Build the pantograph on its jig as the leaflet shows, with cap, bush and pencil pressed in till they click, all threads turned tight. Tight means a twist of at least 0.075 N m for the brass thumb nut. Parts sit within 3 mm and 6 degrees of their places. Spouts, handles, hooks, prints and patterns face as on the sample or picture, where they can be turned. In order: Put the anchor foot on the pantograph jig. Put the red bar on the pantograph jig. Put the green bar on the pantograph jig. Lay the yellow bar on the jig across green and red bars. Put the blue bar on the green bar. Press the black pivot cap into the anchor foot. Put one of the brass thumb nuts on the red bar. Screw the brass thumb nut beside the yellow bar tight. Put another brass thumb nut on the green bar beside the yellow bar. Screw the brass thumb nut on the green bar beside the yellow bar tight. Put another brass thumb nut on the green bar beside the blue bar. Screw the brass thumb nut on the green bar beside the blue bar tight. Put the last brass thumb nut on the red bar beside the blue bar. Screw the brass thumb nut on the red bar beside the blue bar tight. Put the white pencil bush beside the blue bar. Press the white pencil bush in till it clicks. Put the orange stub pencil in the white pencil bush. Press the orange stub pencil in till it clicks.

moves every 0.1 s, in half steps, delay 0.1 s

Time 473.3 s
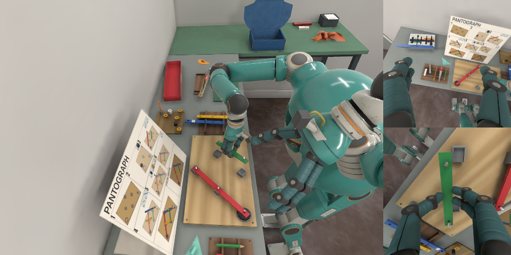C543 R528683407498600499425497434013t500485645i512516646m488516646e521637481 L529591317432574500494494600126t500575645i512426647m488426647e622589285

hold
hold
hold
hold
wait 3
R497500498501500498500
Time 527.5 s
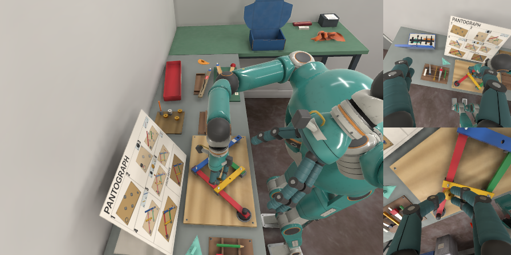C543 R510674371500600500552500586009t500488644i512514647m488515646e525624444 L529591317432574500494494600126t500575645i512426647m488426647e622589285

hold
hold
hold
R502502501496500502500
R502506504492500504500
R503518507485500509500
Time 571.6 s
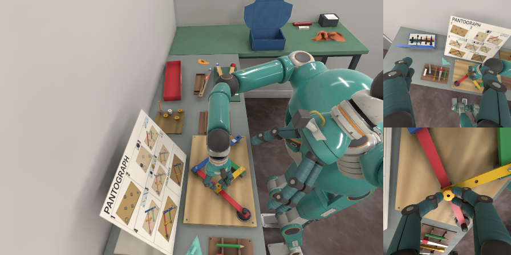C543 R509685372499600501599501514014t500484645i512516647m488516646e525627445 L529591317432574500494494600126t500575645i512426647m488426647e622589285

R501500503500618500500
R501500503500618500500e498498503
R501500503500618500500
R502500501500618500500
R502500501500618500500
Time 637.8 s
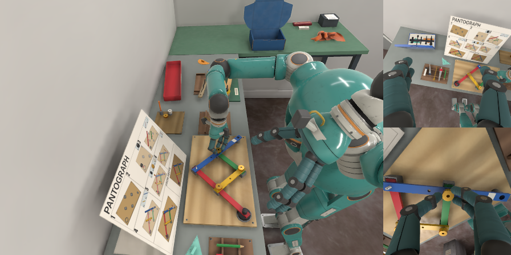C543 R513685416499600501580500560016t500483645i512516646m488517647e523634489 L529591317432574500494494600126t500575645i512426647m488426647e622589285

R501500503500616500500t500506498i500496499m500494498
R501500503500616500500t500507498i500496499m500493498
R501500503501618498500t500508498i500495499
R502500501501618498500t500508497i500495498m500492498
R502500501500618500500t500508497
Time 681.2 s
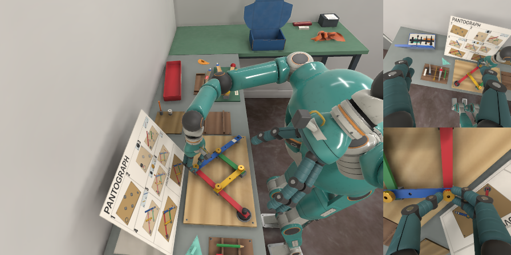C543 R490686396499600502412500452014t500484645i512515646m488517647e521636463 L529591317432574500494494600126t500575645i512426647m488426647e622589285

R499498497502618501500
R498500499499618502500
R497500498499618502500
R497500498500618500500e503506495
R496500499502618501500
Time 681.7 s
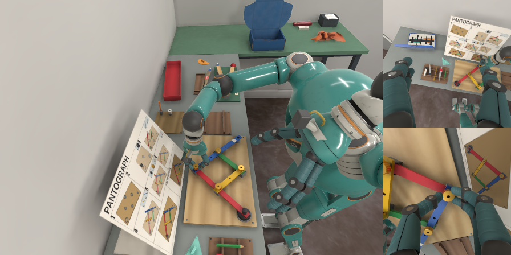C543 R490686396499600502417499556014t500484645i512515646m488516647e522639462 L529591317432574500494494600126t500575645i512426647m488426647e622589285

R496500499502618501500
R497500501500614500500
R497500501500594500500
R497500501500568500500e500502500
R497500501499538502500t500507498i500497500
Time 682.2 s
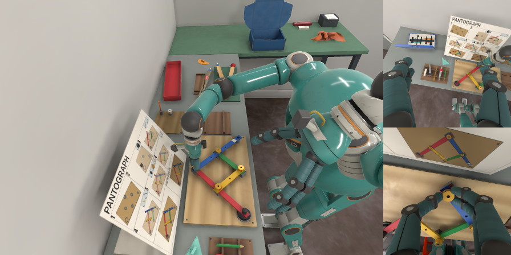C543 R490686395500600502499498600014t500484645i512515646m488516647e522641461 L529591317432574500494494600126t500575645i512426647m488426647e622589285

Rt500506498i500498500m500494498
R500500500500502500500t500507497i500497499
Rt500508497i500496499m500493498
Rt500507498i500497499m500494498
R497498501500498500500t500502500i500499500m500498500
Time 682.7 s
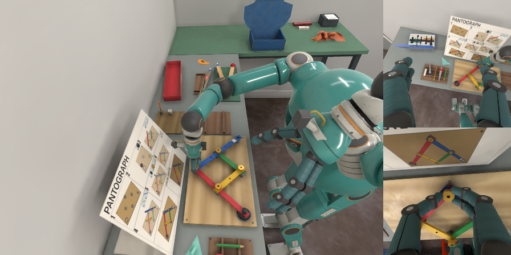C543 R490686396499600501510499599014t500484645i512515646m488517647e522641461 L529591317432574500494494600126t500575645i512426647m488426647e622589285

R497500501500492500500t500499500i500501500m500501500
R500500500500474500500t500498500i500502500m500502500
R500500500500450500500t500497500i500504500m500503500
R503500499500418500500t500496500i500505500m500504500
R503500499500394500500t500495499m500505499
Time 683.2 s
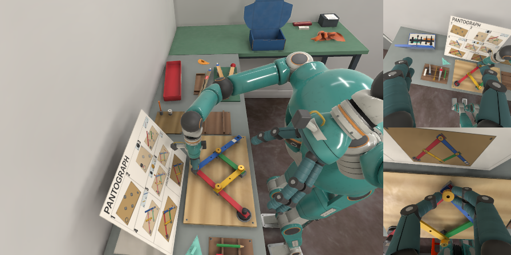C543 R489686396499600502483498599021t500481646i512518646m488520647e522640461 L529591317432574500494494600126t500575645i512426647m488426647e622589285

R503500499500386500500i500503500m500503499e497486505
R503500502500384500500t500498500m500501500
R503500502498382499500
R502500501498382499500
R502500501501382498500e499486504
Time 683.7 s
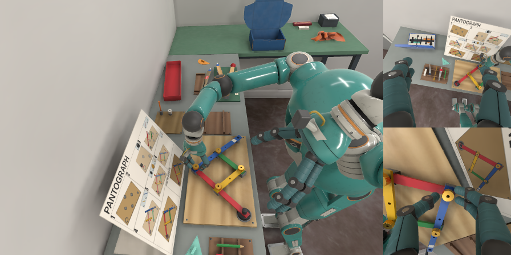C543 R490686396499600501405499533028t500477646i512522646m488523647e521638463 L529591317432574500494494600126t500575645i512426647m488426647e622589285

R501500503500382500500
R501500503500382500500
R501502503501382498500
R499500502499384497500
R498500503498382499500e498486506
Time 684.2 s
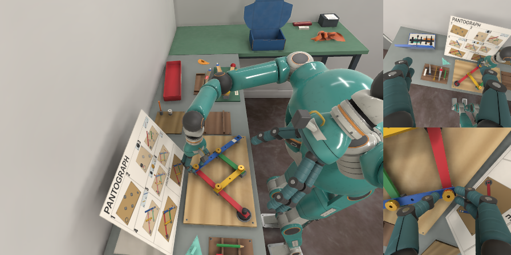C543 R490686396499600502427501431028t500477646i512522646m488523647e521636463 L529591317432574500494494600126t500575645i512426647m488426647e622589285

R498500503500382500500
R497498501500382500500
R498502499498384499500
R497500501498382499500
R497500501500382500500
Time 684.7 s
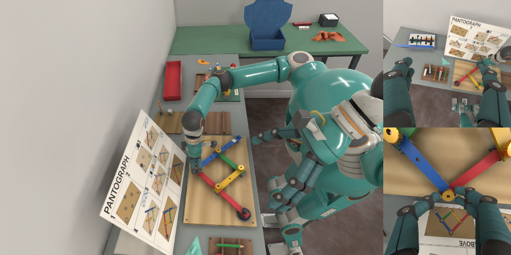C543 R490686397499600501527501404028t500477646i512522646m488523647e521634464 L529591317432574500494494600126t500575645i512426647m488426647e622589285

R498500499500382500500e498488499
R499500497500382500500
R497500498500382500500
R499500497500382500500
R499500497501382498500
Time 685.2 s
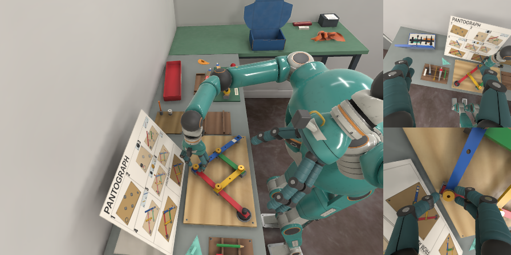C543 R489686397499600502598501480028t500477646i512522646m488523647e521632463 L529591317432574500494494600126t500575645i512426647m488426647e622589285

R499500497501382498500e501490496
R499500497498388499500
R501500498498408499500
R501500498500432500500t500505500i500496500m500495500
R501500498500460500500m500494500
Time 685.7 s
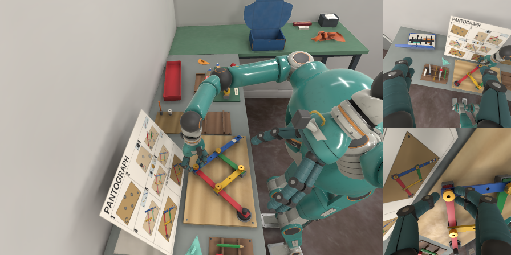C543 R489686396499600502572499569028t500477646i512522646m488522647e521631463 L529591317432574500494494600126t500575645i512426647m488426647e622589285

R500500500500482500500t500505500i500496501m500494500
R500500500500498500500t500505500i500496501m500494500
R500500500500508500500t500505500i500495500m500499499
R498500499500526500500t500501500i500494499
R499500502500548500500t500503499i500497499m500496499
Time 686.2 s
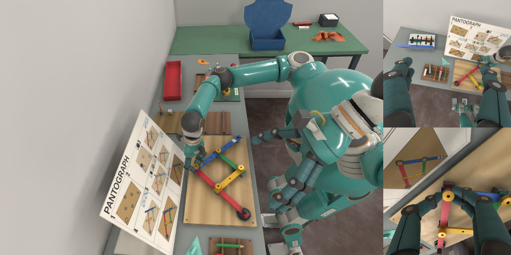C543 R489686396499600502567499575016t500483646i512516647m488518647e521631462 L529591317432574500494494600126t500575645i512426647m488426647e622589285

R499500502500578500500t500506497i500496498m500492498e499498504
R499500502500602500500t500507497i500495498
R499500502502614501500t500507497m500493498
R501498503502618501500t500508497i500494498m500492498
R501500503501618503500
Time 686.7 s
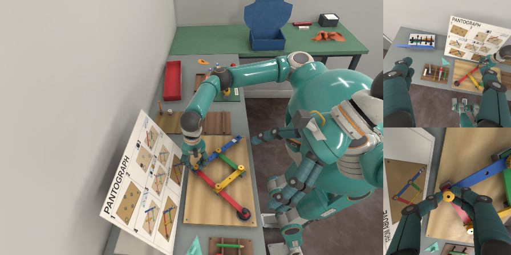C543 R489686396499600502600501500015t500484645i512515647m488517647e521632463 L529591317432574500494494600126t500575645i512426647m488426647e622589285

R501500503499618502500t500509497i500493498e499500504
R502500501500618500500m500491497
R502500501502618501500
R502500501502618501500
R503498499500618500500
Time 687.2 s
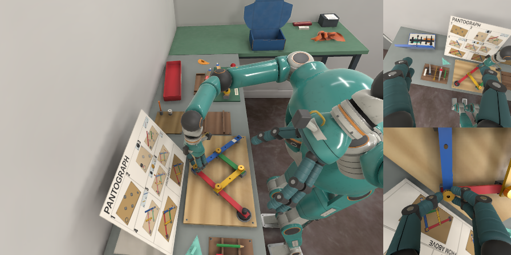C543 R489686397499600502546502411014t500484646i512515647m488516647e521633464 L529591317432574500494494600126t500575645i512426647m488426647e622589285

R503500499500618500500e501502503
R503500499500618500500
R501500498502618501500
R501500498500618500500
R501500498500618500500
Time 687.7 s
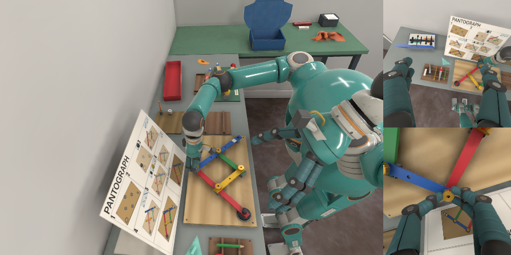C543 R490686396499600502443501418014t500484646i512515647m488516647e521635463 L529591317432574500494494600126t500575645i512426647m488426647e622589285

R501500498500616500500e501504498
R499500497502618501500
R499500497502618501500
R499500497500618500500
R498500499500618500500
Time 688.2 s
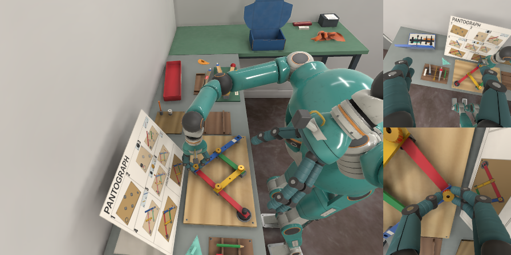C543 R490686396499600502401499513014t500484646i512515647m488516647e522638462 L529591317432574500494494600126t500575645i512426647m488426647e622589285

R497500498502618501500e502506497
R497500498502614501500t500508497i500496498m500493498
R498498499499590502500t500507497m500494498
R497500501499564502500
R497500501500534500500t500509497i500497499m500491497
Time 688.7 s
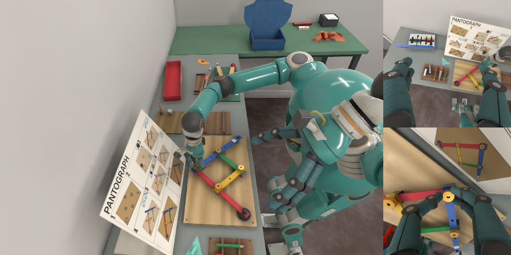C543 R490686395499600501453498588015t500484646i512513646m488518648e522640461 L529591317432574500494494600126t500575645i512426647m488426647e622589285

R500500500t500507497i500499500m500491497
Rt500507497
Rt500508497m500490497
Rt500506498m500492498
Rt500502499m500497499
Rt500499500i500501500m500501500
Rt500498500i500502500m500502500
Rt500497500i500504500m500503500
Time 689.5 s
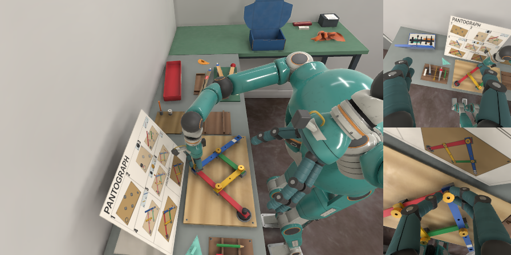C543 R489686395499600502462498592017t500482646i512513646m488520648e522640461 L529591317432574500494494600126t500575645i512426647m488426647e622589285

Rt500497500i500504500m500503500
Ri500504500
hold
Rt500505500i500497501m500492499
hold
Rt500505500i500496500m500492499
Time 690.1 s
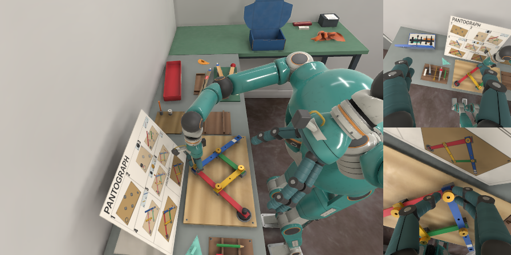C543 R490686395499600502462498592019t500482646i512517647m488519648e522640461 L529591317432574500494494600126t500575645i512426647m488426647e622589285

Rt500500499m500498499
Rt500510496i500493497m500491496
Rt500520491i500486494m500483493
R500500500500502500500t500526487i500481492m500478491
R500500500500516500500i500485493
R500502500500532500500t500519491i500492497m500482493
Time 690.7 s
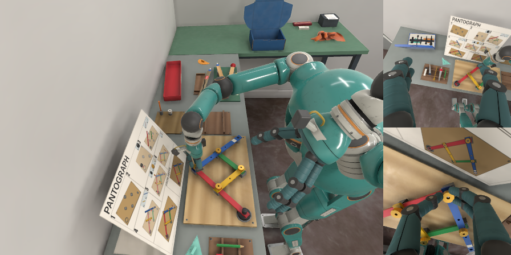C543 R489686395499600501463498593011t500485645i512509645m488517647e522640461 L529591317432574500494494600126t500575645i512426647m488426647e622589285

R500502500500542500500t500519491m500480492
R502502501500546500500t500521490i500493497m500478491e500500500
R502502501500544500500t500523488i500492496m500475489
R502502501500536500500i500493497m500474489
R503502499500526500500i500495498m500473488
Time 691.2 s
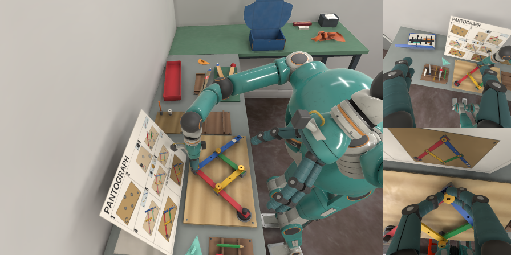C543 R489686395499600501499499600010t500486644i512506643m488519647e522641461 L529591317432574500494494600126t500575645i512426647m488426647e622589285

R504500501500516500500m500472488
Ri500499500
Ri500501501m500471487
hold
hold
Rt500512495m500485495
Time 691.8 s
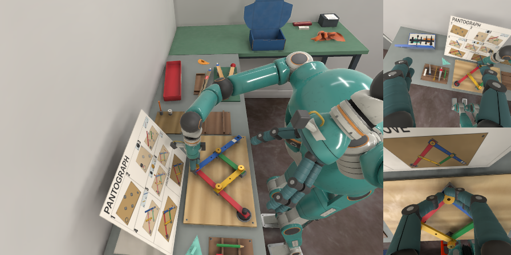C543 R489686395499600502509499600008t500486644i512503642m488520648e522641461 L529591317432574500494494600126t500575645i512426647m488426647e622589285

Rt500500499i500501500m500499500
Rt500499500i500502500m500501500
R504502501t500498500i500503500m500502500
Rt500497500i500505501m500503500
Rt500494500i500515503m500505499
Rt500493500i500520504m500503499
Rt500496500i500525505m500499499
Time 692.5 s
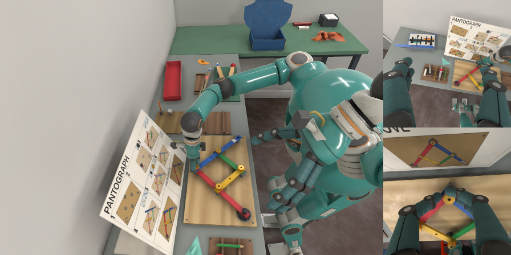C543 R489686395499600501509499600020t500478645i512506641m488525647e522641461 L529591317432574500494494600126t500575645i512426647m488426647e622589285

Rt500498501i500526506m500497500
R502500501i500510503m500497500
Ri500498501
Ri500494500
hold
